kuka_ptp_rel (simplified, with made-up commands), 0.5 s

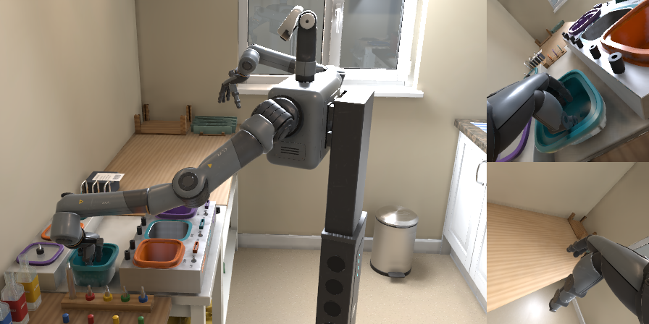R joints -10 85 23 108 -115 77 -138, 499 -446 1199, 1 0 -100, 88 -48 1, 96, tips 17 -13 122, 29 106 123, 6 107 125, -18 107 121. L joints 31 48 -7 45 89 -85 -94, 549 472 917, 3 -9 -100, -34 94 -10, 31, tips 17 -23 123, 26 -71 124, 6 -71 124, -13 -40 66. Torso joints 803. Base. Camera -369 1533 1767, 35 -86 -36, -93 -38 1

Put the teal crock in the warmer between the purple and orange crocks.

R: PTP_REL {A1 0.12, A2 0.08, A3 -0.12, A4 0.03, A5 0.01, A6 0.03, A7 0.10}
L: PTP_REL {A1 0.59, A2 -0.30, A3 -0.19, A4 -1.21, A5 -0.17, A6 0.09, A7 -0.66}
L: GRIP(78.8)
L: SET_thumb({thumb_x 0.6, thumb_y 30.8, thumb_z -1.7})
L: SET_index({index_x 2.6, index_y -23.1, index_z 0.1})
L: SET_middle({middle_x 0.0, middle_y -22.1, middle_z 0.1})
